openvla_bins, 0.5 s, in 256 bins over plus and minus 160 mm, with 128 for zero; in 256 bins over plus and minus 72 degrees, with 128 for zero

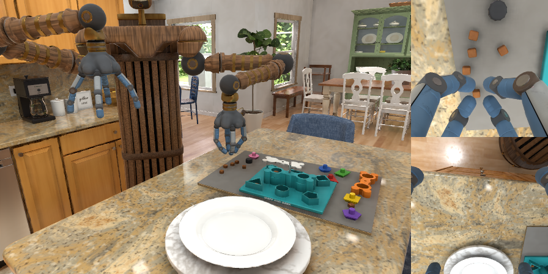R -348 -107 984, 2 95 31, 98 -8 18, 195, tips 0 -110 179, 109 0 179, 0 109 179, -109 0 179. L 107 55 1246, 3 95 30, 99 -7 10, 22, tips 0 21 179, 21 0 178, 0 -21 178, -21 0 178. Base. Camera 543, -3 -95 -31

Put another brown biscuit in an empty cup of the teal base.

128 128 128 128 128 128 255 128 128 128 128 128 128 128 128 128 128 128 128 117 135 143 128 128 128 29 128 128 128 128 128 128 128 128 128 128 128 128 128 128 128
